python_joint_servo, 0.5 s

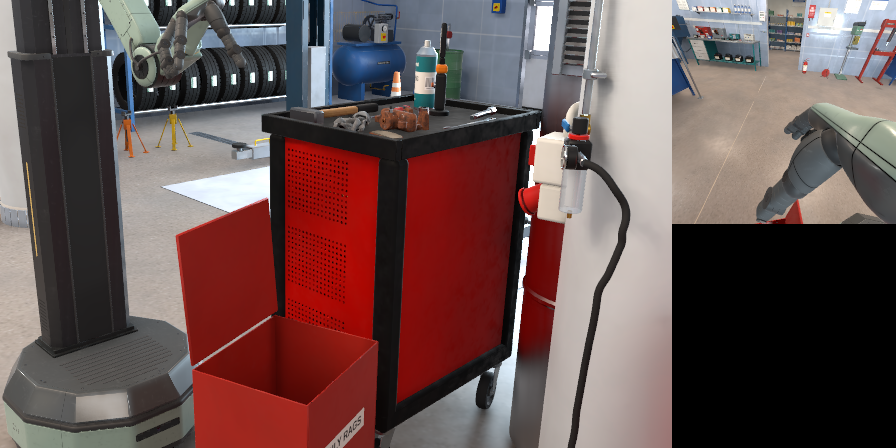R joints -8 32 107 -47 -112 87, 695 -68 1176, 51 -6 -86, -13 -99 -1, 115, tips 19 -13 148, 27 125 149, 5 126 150, -16 126 145. Torso joints 739. Camera 1933 -910 1322, -68 66 -31, 69 72 2
arm.servo_j([-0.139, 0.564, 1.866, -0.822, -1.946, 1.523])
arm.gripper.move(0.115)
arm.move_thumb(0.019, -0.013, 0.148)
arm.move_index(0.027, 0.125, 0.149)
arm.move_middle(0.005, 0.126, 0.150)
arm.move_ring(-0.016, 0.126, 0.145)
torso.move(0.739)

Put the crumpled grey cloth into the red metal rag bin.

arm.servo_j([-0.226, 0.459, 1.959, -0.859, -1.805, 1.401])
